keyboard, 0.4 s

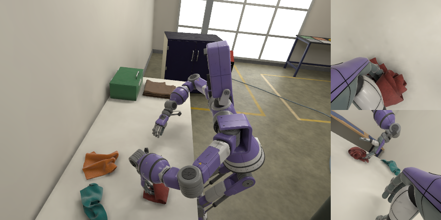R 40 908 1087, -16 94 -30, -44 -34 -83, 36, tips 15 21 124, 21 72 125, 4 72 125, -13 72 122. L 50 925 704, 85 52 -5, 52 -86 -2, 94, tips 15 5 125, 22 -102 124, 4 -107 124, -13 -101 121. Base. Camera 991, 5 54 84, 100 -9 0

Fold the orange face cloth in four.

L> a18 r6 w2 j2 x5 middle 0 8 1
